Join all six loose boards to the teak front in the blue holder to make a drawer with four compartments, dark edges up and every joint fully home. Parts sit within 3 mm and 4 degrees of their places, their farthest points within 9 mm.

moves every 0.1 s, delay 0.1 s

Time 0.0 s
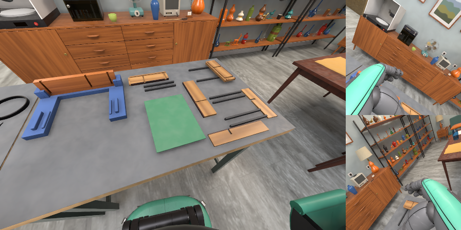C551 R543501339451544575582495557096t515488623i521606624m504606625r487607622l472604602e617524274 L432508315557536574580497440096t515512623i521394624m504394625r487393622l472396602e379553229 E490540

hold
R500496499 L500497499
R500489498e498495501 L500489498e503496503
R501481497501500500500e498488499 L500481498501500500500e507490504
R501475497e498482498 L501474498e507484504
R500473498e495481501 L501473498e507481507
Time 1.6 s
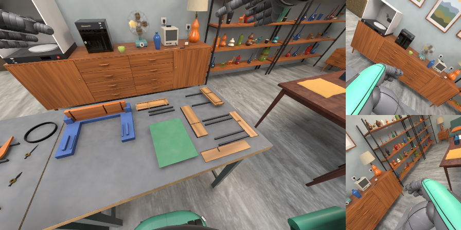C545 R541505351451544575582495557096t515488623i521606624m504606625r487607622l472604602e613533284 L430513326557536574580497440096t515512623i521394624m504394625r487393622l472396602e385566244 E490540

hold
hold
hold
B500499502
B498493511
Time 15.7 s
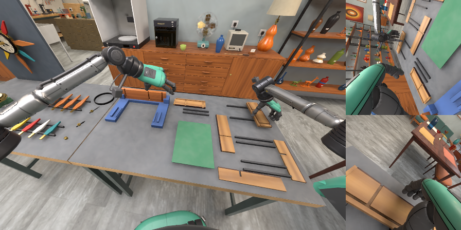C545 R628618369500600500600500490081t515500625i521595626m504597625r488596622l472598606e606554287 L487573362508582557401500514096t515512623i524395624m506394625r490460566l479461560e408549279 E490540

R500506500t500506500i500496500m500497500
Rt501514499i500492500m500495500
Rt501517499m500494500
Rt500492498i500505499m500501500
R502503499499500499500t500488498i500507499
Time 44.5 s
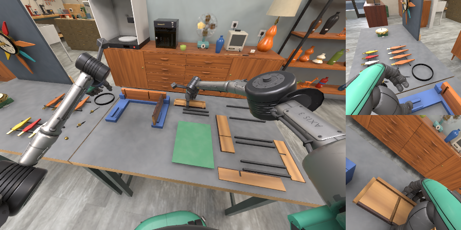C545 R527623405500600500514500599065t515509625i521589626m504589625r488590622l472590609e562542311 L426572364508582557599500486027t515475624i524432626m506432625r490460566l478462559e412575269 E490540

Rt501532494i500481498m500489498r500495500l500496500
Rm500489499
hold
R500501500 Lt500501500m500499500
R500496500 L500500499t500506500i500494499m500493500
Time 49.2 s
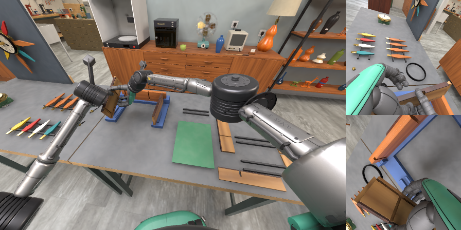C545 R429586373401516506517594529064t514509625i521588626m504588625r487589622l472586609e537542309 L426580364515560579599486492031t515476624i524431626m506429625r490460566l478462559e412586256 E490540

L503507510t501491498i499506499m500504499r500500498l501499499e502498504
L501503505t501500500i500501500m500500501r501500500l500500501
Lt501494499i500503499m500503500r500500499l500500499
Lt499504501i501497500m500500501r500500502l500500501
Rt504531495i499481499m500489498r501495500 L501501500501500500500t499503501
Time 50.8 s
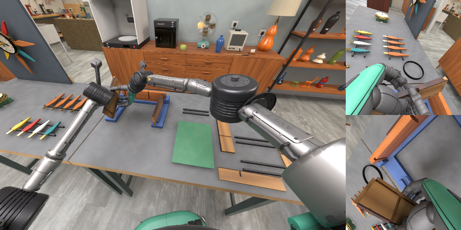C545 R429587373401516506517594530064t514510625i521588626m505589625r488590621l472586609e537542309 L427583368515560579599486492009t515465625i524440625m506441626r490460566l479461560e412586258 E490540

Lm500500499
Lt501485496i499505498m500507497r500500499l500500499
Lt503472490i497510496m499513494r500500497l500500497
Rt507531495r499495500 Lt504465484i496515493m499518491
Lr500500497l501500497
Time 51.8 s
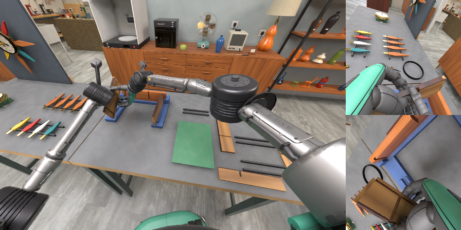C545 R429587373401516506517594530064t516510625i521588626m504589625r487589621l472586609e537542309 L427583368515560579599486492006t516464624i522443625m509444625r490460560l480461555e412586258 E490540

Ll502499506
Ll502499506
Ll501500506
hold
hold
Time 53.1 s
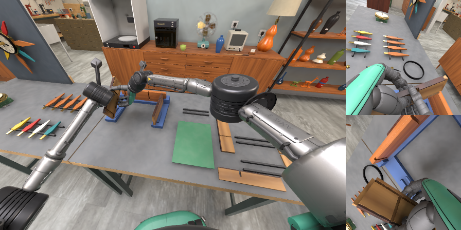C545 R429587373401516506517594530067t513508625i522590626m505591625r488592622l472586609e537542309 L427583368515560578599486492006t516464624i522443625m509443625r491460560l481462562e412586258 E490540

Rt501497500i500502500m500502500r500502500l500502500
Rt501489500i499508500m499508500r500507500l500510497
Rt501487500i499510500m499512500r500509500l500512496 Ll501500499
Ri499507500m499508500r500506500 Ll501499501
Rt501496499m500501500r500501500
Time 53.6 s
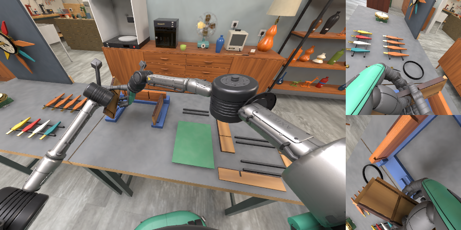C545 R429587373401516506517594529090t514496625i521601626m504602625r488601622l472598606e537542309 L427583368515560579599486492006t516464624i522443625m509443625r491460559l480464559e412586257 E490540

Ri500498500m500496500r500498500
hold
R506499500
R515497499
R526494499
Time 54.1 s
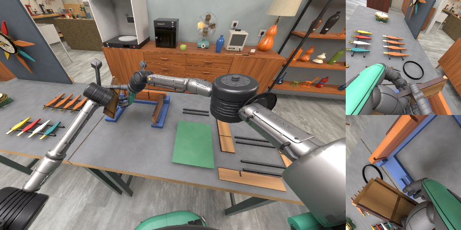C545 R431586373401516506517594529090t515494624i521599626m504599625r488600622l472600605e541542310 L427583368515560579599486492006t516464624i522443625m509443625r490460559l480464560e413586257 E490540

R535489499
R539484501
R540480504
R541482507e536489499 L499499503498500501500
R544489508 L498499509496501502500
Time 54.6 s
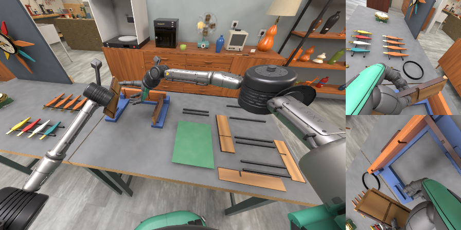C545 R450579374401516506517594529090t515494624i521600626m504599625r488600622l472600605e561536311 L427583368515560579599487492006t516464624i522443625m509443625r490460559l480464560e412585258 E490540

R545497508 L497498516493502504500
R545503508 L496497521491503506500
R540509507 L495496524489503507500
R532514505 L493496525488503507500
R524515504 L494497524489503506500
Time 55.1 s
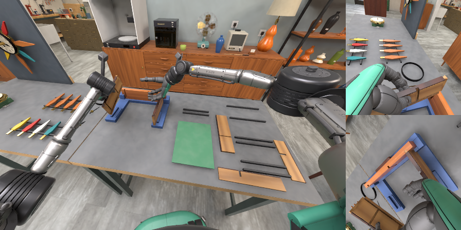C545 R473580378401516506517594529090t515494624i521600626m504599625r488600622l472600605e577538308 L424583378512573567599495489006t516464624i522443625m509443625r490460559l480464560e417577270 E490540

R518513503 L495500521490503506500
R511508502 L496505514493502504500
R505503501 L498511507497501502500
L499511502
hold
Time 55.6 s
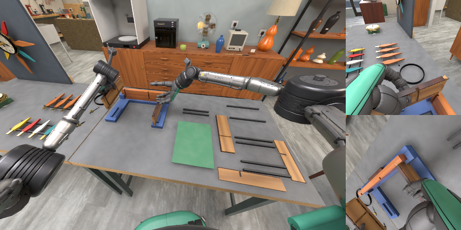C545 R480585380401516506517594529090t515494624i521600626m504599625r488600622l472600605e580541307 L422586386508582557599500486006t516464624i522443625m509443625r490460559l480464560e420571276 E490540

hold
L500500499500500500500
hold
hold
L500502501499501501500
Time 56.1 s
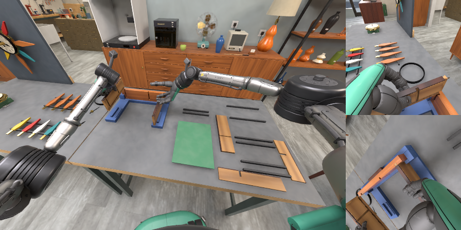C545 R480585380401516506517594529090t515494624i521600626m504599625r488600622l472600605e580541307 L422587386508582557599500485006t516464624i522443625m509443625r490460559l480464560e421572276 E490540

L499504501497503501500
L499505501496503501500
L499504501497502501500
L500502501
hold
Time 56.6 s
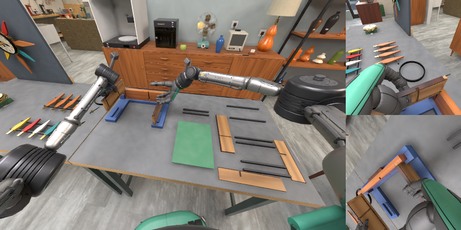C545 R480585380401516506517594529090t515494624i521600626m504599625r488600622l472600605e580541307 L422590386509585552598501482006t516464624i522443625m509443625r490460559l480464560e421571276 E490540

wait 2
L500500500500501500500
hold
L500502499
L500504499
L500504499
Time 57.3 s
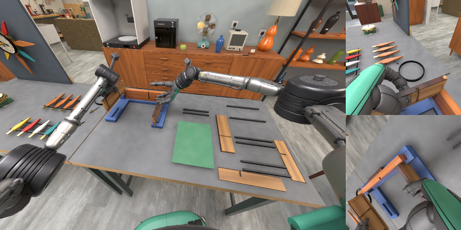C545 R480585380401516506517594529090t515494624i521600626m504599625r488600622l472600605e580541307 L422591386509585552598501481006t516464624i522443625m509443625r490460559l480464560e421571276 E490540

L500504500e497499500
hold
hold
hold
hold
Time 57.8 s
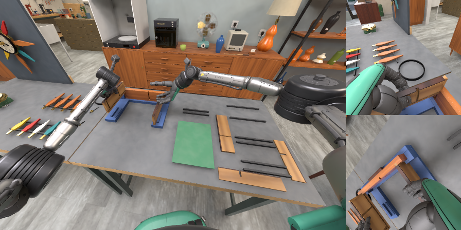C545 R480585380401516506517594529090t515494624i521600626m504599625r488600622l472600605e580541307 L421592386509585552598501481006t516464624i522443625m509443625r490460559l480464560e420571276 E490540

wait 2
L500505501498500500500
L501511502497499500500
L501514501
L500514500
L500515500
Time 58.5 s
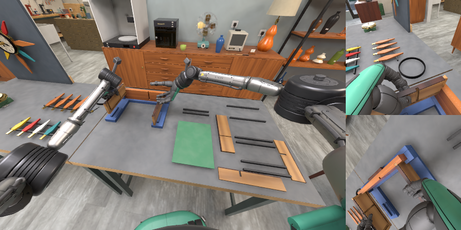C545 R480585380401516506517594529090t515494624i521600626m504599625r488600622l472600605e580541307 L422596387509586550598501482006t516464624i522443625m509443625r490460559l480464560e422571277 E490540

L500514500
L500515500
L500515500
L500511499501500500500
L500508498503500500500
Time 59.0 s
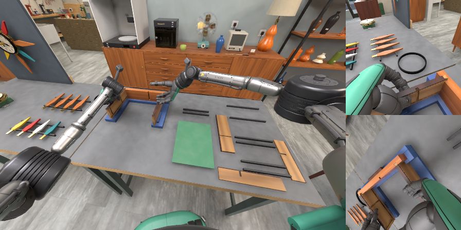C545 R480585380401516506517594529090t515494624i521600626m504599625r488600622l472600605e580541307 L422605387509586550598501482006t516464624i522443625m509443625r490460559l480464560e423574275 E490540

hold
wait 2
Lt502475489i498511496m497513494
Lt500491497i499504499m499505498
Lt500501500i500499500m500499500
Lt500501500i500499500m500499500
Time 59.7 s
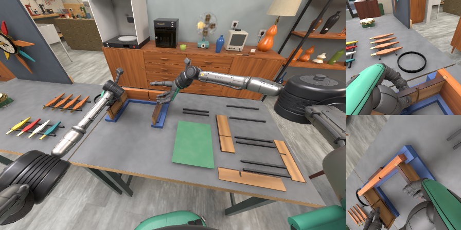C545 R480585380401516506517594529090t515494624i521600626m504599625r488600622l472600605e580541307 L422606387509585552598501482007t516465624i522442625m510443626r490460559l480464560e422575274 E490540

Lt500501500i500498500m500498500
Lt500502500i500498500m500498500
Lt499505500i500494500m500494500r500500501l500499500
Lt499509500i500491500m500491500r500500503l499499500
Lt499507500i501493500r500500504
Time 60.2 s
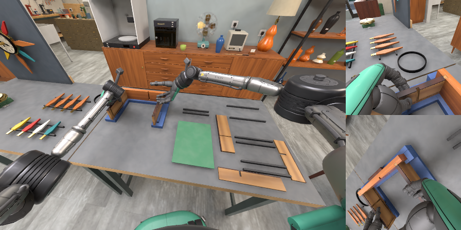C545 R480585380401516506517594529090t515494624i521600626m504599625r488600622l472600605e580541307 L422606387509585552598501481020t516471625i523436625m509436626r491460560l480463559e422575274 E490540

Lm498496500r500500504l499499500
Lt500501500r499499503l500498500
Lm497500500r500500502
Lr500500502l500498501
Lr500500502
L500499500r500500503
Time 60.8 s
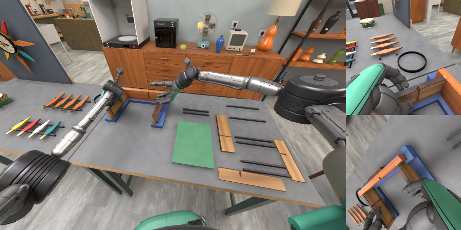C545 R480585380401516506517594529090t515494624i521600626m504599625r488600622l472600605e580541307 L422606387509585552598501482028t515475625i524432625m506432626r490460565l479460559e422575274 E490540

L500492500
L499483500
L500476500l500501500
L500474500r500500499
L500477500
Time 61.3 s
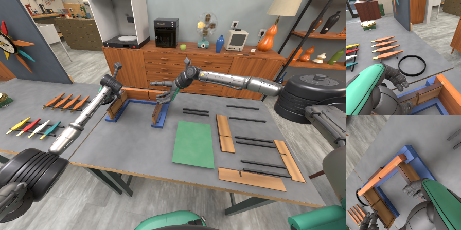C545 R480585380401516506517594529090t515494624i521600626m504599625r488600622l472600605e580541307 L421597387509585552598501482028t515475625i524432625m506432626r490460567l479461560e422573275 E490540

L500482500
L500491500
hold
hold
R500491499
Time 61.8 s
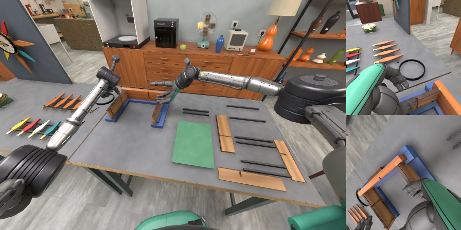C545 R480585380401516506517594529090t515494624i521600626m504599625r488600622l472600605e580541307 L421592387509585552598501482028t515475625i524432625m506432626r490460566l479461560e421571276 E490540

R500483499
R500481500
R500485500
R500491500
hold
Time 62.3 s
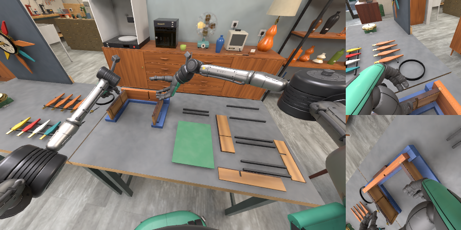C545 R480578380401516506517594529090t515494624i521600626m504599625r488600622l472600605e581538307 L421592387509585552598501482028t515475625i524432625m506432626r490460566l479461560e421571276 E490540

hold
B499500501
B494495506
B484487515
B475479525
B469475530
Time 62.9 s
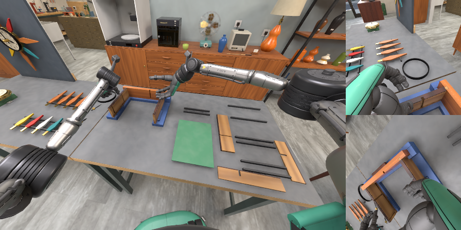C545 R480578379401516506517594529090t515494624i521600626m504599625r488600622l472600605e582537306 L422594386509585552598500482028t515475625i524432625m506432626r490460566l479461560e422571277 E490540

B468475530
B473479525
B483486517
hold
hold
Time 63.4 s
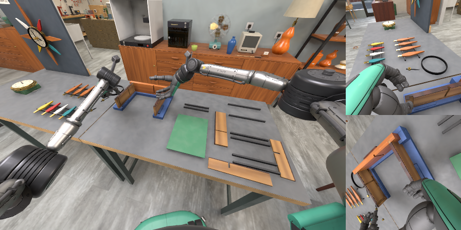C544 R480577380401515506516594530090t515494624i521600626m504599625r488600622l472600605e580538308 L421592387509585553598501482028t515475625i524432625m506432626r490460566l479461560e420572277 E490540

hold
hold
hold
hold
hold
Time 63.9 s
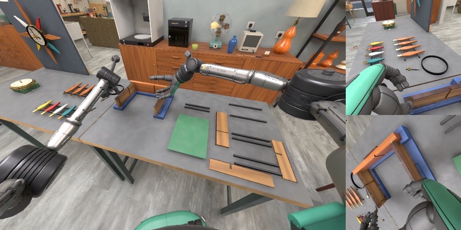C545 R480577380401516506517594529090t515494624i521600626m504599625r488600622l472600605e580538307 L421592387509585552598501482028t515475625i524432625m506432626r490460566l479461560e421572277 E490540

hold
hold
hold
hold
L501498500501501501500
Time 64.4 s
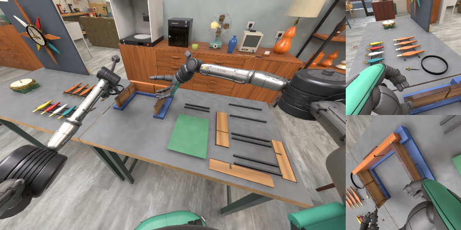C545 R480577380401516506517594529090t515494624i521600626m504599625r488600622l472600605e581538307 L421592387509585552598501482028t515475625i524432625m506432626r490460566l479461560e421572276 E490540

L501498503501502502500
L502497507502504504500
L504495510504507506500
L506493513505509509500e503502500
L508491515506512511500e505503500
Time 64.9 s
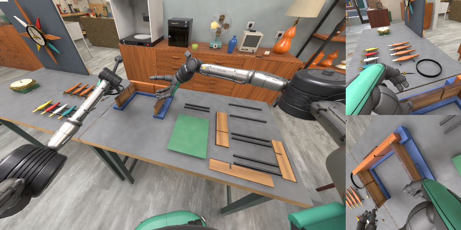C545 R480577380401516506517594529090t515494624i521600626m504599625r488600622l472600605e581538307 L423590391506583556595512472028t515475625i524432625m506432626r490460566l479461560e422571276 E490540

L512490517507514513500e504502500
L516488519508516516500e503501500
L519488519508518519500e504502501
L523486519509520522500e504502500
L529486518509522524500e504502500
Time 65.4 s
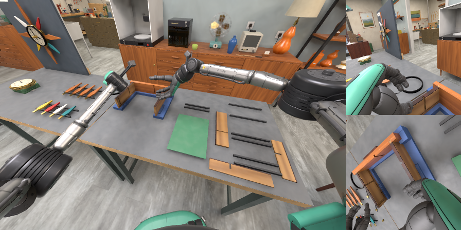C545 R480578380401516506517594529090t515494624i521600626m504599625r488600622l472600605e581538307 L431585401501577564577540451028t515475625i524432625m506432626r490460566l479461560e424572277 E490540

L534486516509524527500e504502500
L538488514509526531500e504503500
L540491511509527536500e503502500
L541496506509528540500e502502499
L538500502509528545500e500502498
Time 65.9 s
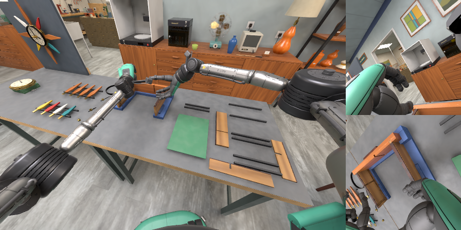C545 R480577380401516506517594529090t515494624i521600626m504599625r488600622l472600605e581538307 L452578409492562578504578438028t515475625i524432625m506432626r490460566l479461560e426573277 E490540

L533506498510528550500e498502498
L525512495512527554500e496502498
L517515492513525555500
L510517490515523553500e493501497
L504518489516522551500
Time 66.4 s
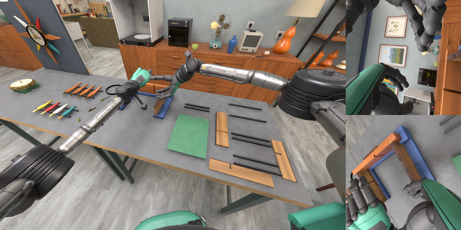C545 R480577380401516506517594529090t515494624i521600626m504599625r488600622l472600605e581538307 L465583407486530594414543474028t515475625i524432625m506432626r490460566l479461560e424573276 E490540

L501519487518522550500
L500521485519523548500
L502522482519525545500
L505522479520527541500
L512522475521530537500
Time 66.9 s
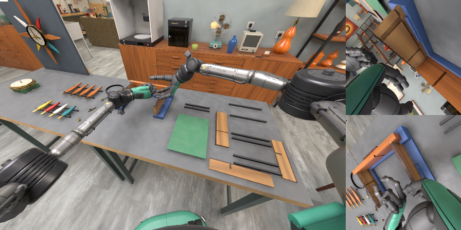C545 R480577380401516506517594529090t515494624i521600626m504599625r488600622l472600605e581538307 L467592399515497599406468514028t515475625i524432625m506432626r490460566l479461560e421574275 E490540

L520523470521533534500
L530522464520536529500
L546523456519540524500m500495500
L565518446519545518500m500489501e521502508
L586515433517550513500m500479505r499499501e531504509
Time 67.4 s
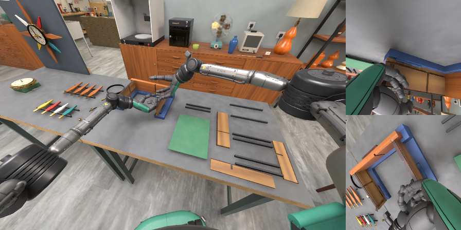C545 R480578379402516506517594529090t515494624i521600626m504599625r488600622l472600605e583538306 L480602382575488565456417535017t515475625i524432625m506453617r491463562l479461560e424570276 E490540

L505497498501499501500t500497500i500502500m502474509r499498503 B500500500
Lm502470510r499497504
Lt500498500m500469509
Lm499470508
Lm499468508r500500501
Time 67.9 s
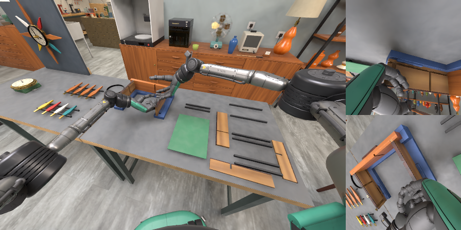C545 R480577380401516506517594529090t515494624i521600626m504599625r488600622l472600605e581538307 L477601383575488565457416534018t515472625i524434625m507444621r490460566l479461560e421570277 E490540

R505497499 L510501498m497468507
R514492497 L504498500m497468505
R520488495 L499495501m497470504
R519488495 L497494501
R514490496 L497495501m498483501
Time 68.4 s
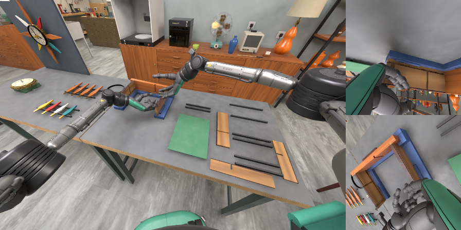C545 R486574378401516506517594529090t515494624i521600626m504599625r488600622l472600605e586536305 L474599384575488565457416534029t515472625i524434625m506423627r490460566l479461560e420568277 E490540

R507494497 L499497500m498489501
Lm498495501
Lm499499501
Lm499503500
L502498500m500506500
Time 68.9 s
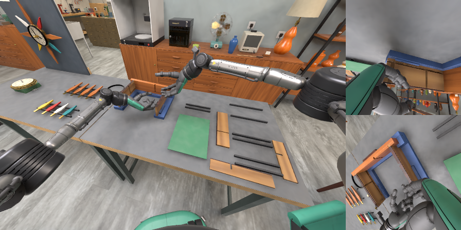C545 R487572378401516506517594529090t515494624i521600626m504599625r488600622l472600605e588536304 L473599384575488565457416534031t515472625i524434625m505419628r490460566l479461560e420568277 E490540

Lm500508499
R501500500 Lm500509499
R501500500 Lm501509498
Lm501508498
hold
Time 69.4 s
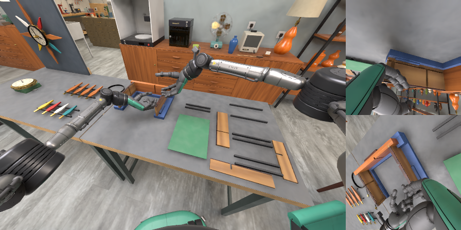C545 R487572378401516506517594529090t515494624i521600626m504599625r488600622l472600605e588536304 L473598384575488566457417534024t515473625i524434625m505432626r490460566l479461560e420568278 E490540

Lm501502499
R501500499t500503500i500499500m500498500r500499500l500499501 Lt500499500m501501500
R504502498501501497500t500507500i500495500m500494500r500495500l500496502 L501493497501503502500
R508505498502501493500 L504484494501506504500
R512509496503501489500t500506500i500496500m500494500r500495500 L507474491502509506500
R516512494503502486500t500507500i500496500m500495500r500495500l500496502 L509468488502512507500
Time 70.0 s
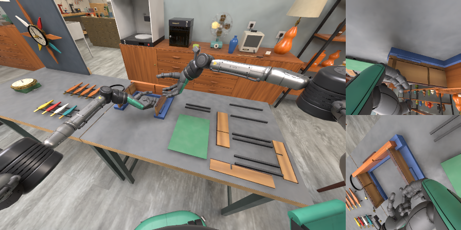C545 R490574377403522507524592531078t515501624i521595626m504594625r488596622l472596607e589533303 L475594382579490561462415535022t515472625i524434625m507435625r490460566l479461560e418566278 E490540

R518513494504503485500t500507500i500496500m500495500r500495500l500496502 L510465487503514508500
R519514494504503484500t500506500i500496500m500495500r500495500l500496502 L510467486503514509500
R519515494504503483500t500506500i500496500m500495500r500495500l500496501 L511476486503514509500
R518515494504503483500t500505500i500496500m500495500r500495500l500495501 L511486486502515509500
R518515494504503483500t500505500i500496500m500495500r500495500l500494500e499487499 L512495487502515509500
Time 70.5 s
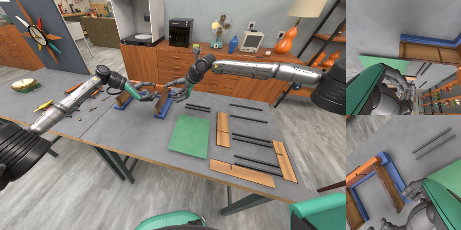C545 R500583374414549515551579535063t515510624i521589626m504586625r488588622l472590609e592528302 L480579374592501539485409538022t515472625i524434625m507435625r490460566l479461560e418556282 E490540

R518515494504503483500t500504500i500496500m500495500r500495500l500494500 L512501487503515509500
R518514494504502483500t500504500i500496500m500495500r500495500l500495500 L512504486503515509500
R518515493504503483500t500503500i500496500m500495500r500495500l500494500 L512505486503515509500
R518515494504503483500t500503500i500496500m500495500r500495500l500494500 L512505486503514509500
R518516494504503483500t500503500i500495500m500495500r500495500l500495500 L513505486503514509500
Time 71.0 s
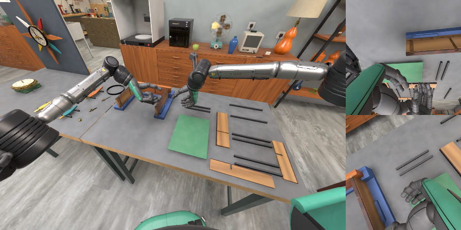C545 R511593371434571524574556538050t515516624i521583626m504579625r488580622l472580609e590523302 L487581366598516513511406533022t515472625i524434625m507435625r490460566l479461560e423551286 E490540

R517516494504503483500t500503500i500495500m500495500r500495500l500495500 L512507486502515509500
R517516494504503483500t500503500i500495500m500495500r500495500l500495500 L513509487502515509500
R518516494504503483500t500503500i500495500m500495500r500495500l500495500 L513517487503514509500
R518516494504503483500t500503500i500495500m500496500r500495500l500495500 L513526486503514509500
R517516493504503483500t500503500i500494500m500496500r500495500l500495500 L513535486503514509500
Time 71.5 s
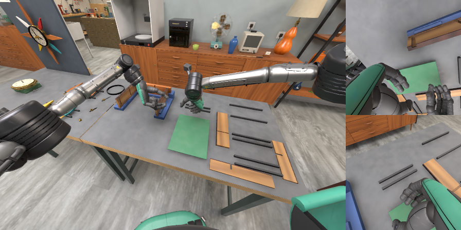C545 R522602369461586533589527537038t515520624i521575626m504571625r488573622l472572609e585523304 L493589358594532488534409523022t515472625i524434625m507435625r490460566l479461560e431549289 E490540

R516516493504502483500t500504500i500494500m500496500r500495500l500495500 L512540487502513508500
R515515495504502485500i500494500m500496500r500495500l500495500 L510539489502511507500
R514513496504502487500t500504500i500494500m500496500r500495500l500495500e491511505 L509535491502510507500
R511510496503502490500t500504500i500494500m500496500r500495500l500495500e493511504 L508527492502508506500
R508508497502502492500t500504500i500494500m500496500r500495500l500495500e494507503 L506520494501506504500
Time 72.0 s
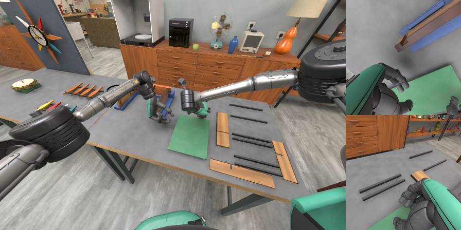C545 R531609366485591540594500534027t515524624i521567626m504565625r488566622l472565609e580525307 L498607352585544470549414511022t515472625i524434625m507435625r490460566l479461560e440553289 E490540

R504503498t500504500i500494500m500495500r500495500l500495500 L503511496
Rt500504500i500494500m500495500r500495500l501495500 L501504498500501501500
Rt500504500i500494500m500495500r500495500l501495500
R500500500t500504500i500494500m500495500r500495500l500495500
Rt500505500i500494499m500495500r500495500l500495500
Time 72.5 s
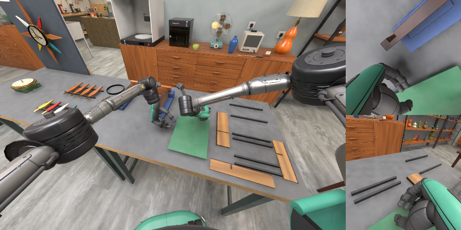C545 R533611366492591542594493533012t515530624i521557626m504558625r488557622l473557609e579527307 L500613349581548466553415507022t515472625i524434625m507435625r490460566l479461560e443554289 E490540

Rt500505500i500494499m500495500r500495500l500497500
Rt500505500m500495500r500496500
Rt499505500 L501500500
Rt499505500
Rt500505500
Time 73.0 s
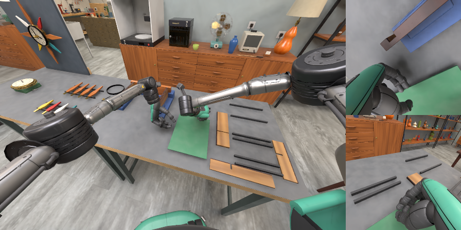C545 R533611366492591542594493533000t515537624i521551625m504551625r488551622l472553609e579527307 L500613350581548466553415507022t515472625i524434625m507435625r490460566l479461560e444554289 E490540

Rt500505500
Rt501507498i500497499m500498499
R500503500t502518493i499490497m500495498
R500510500t502515494i499491497m500496498
R500516499t501505498i500495498m500499499
